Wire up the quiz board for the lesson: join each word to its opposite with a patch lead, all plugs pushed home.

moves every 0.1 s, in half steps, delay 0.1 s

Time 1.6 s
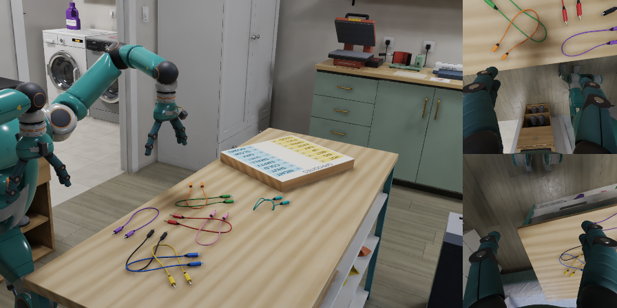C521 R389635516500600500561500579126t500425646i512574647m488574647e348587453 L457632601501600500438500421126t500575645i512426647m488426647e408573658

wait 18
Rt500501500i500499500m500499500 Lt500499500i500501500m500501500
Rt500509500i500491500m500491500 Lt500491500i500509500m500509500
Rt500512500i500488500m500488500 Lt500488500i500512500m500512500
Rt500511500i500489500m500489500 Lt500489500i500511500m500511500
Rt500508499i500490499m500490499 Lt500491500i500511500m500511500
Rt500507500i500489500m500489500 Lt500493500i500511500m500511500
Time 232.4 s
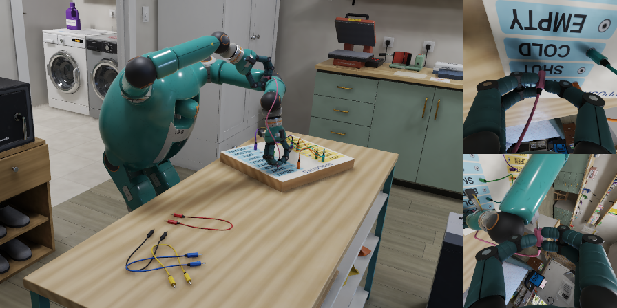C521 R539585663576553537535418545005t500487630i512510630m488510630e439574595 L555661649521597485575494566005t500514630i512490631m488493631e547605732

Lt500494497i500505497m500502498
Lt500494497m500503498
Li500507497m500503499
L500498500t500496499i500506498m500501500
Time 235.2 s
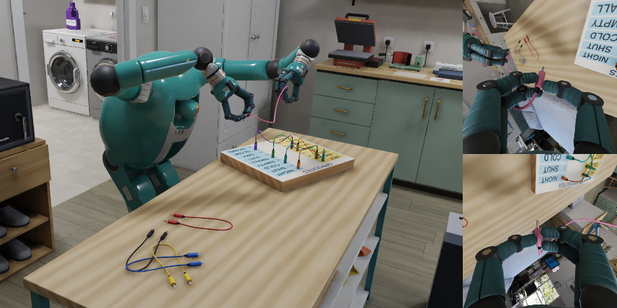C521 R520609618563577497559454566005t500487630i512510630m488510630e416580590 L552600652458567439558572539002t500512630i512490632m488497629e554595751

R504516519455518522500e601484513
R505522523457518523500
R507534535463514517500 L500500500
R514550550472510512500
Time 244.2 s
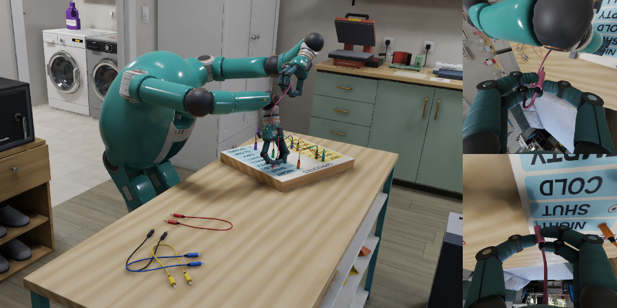C521 R550659642517593467578508562003t500488629i512510631m488505629e481599616 L556594646458567439558572539001t500512630i512490632m488497629e552589743

R460426495 L567572511
R452414494 L563576543501500496500e516534532
R450406495t500505497i500493496m500499499 L549572569501502492500e528536566
R452396498i500492496m500498499e468440484 L537564590502502486500
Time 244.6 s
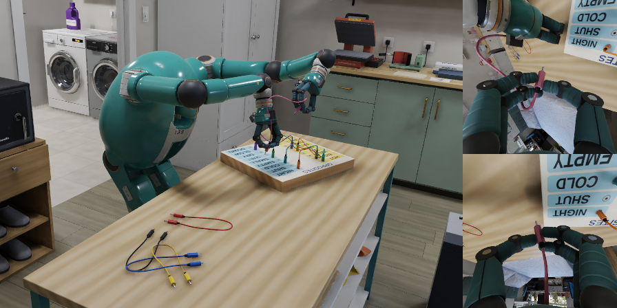C521 R541642641517593467578508563003t500488630i512510631m488505629e476591611 L569609651459568439559571539001t500512630i512490632m488497629e552595742

R458392500502498500500t500506497e465418491 L527558598503504478500
R467388504502494498500i500492495e464420497 L521550604506508473500
R479390509504488497500i500492496e467426504 L512544605506508471500
R500394516507484495500t500504498m500500501e480434515 L508544608508508471500
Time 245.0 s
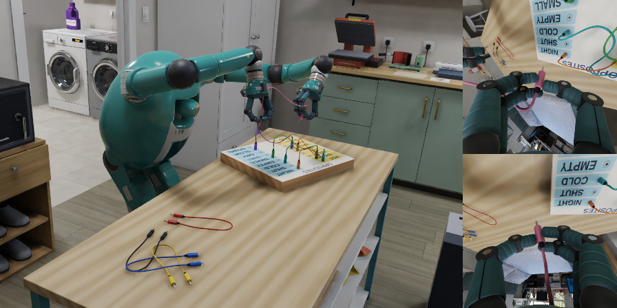C521 R533618641519593469575506565002t500488630i512510631m488504629e468576608 L575622673469576443572558538001t500512630i512490632m488497629e557602765

R527396526507484493500t500505498e497446526 L505534612508510469500
R558438538507482491500m500499500 L505540616510510469500t500494497i500510496m500504498
R583484545508478489500t500506497i500493497 L499528613508510471500i500509496
R585538542508478489500 L495528612508510473500t500495497i500508496m500501499
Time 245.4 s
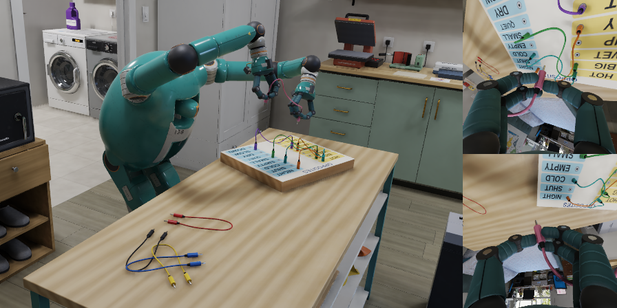C521 R541601648528593477566499575002t500488630i512510632m488504630e468565614 L576630697485584449586537536001t500512630i512490632m488497629e555603789

R578570535506478489500t500506496i500492496 L490528610507510477500
R567590529504478486500t500507496m500498498 L482536592506508483500
R557598526504478486500i500491496m500497498 L479546568506504489500
R548604520506478487500 L484560526
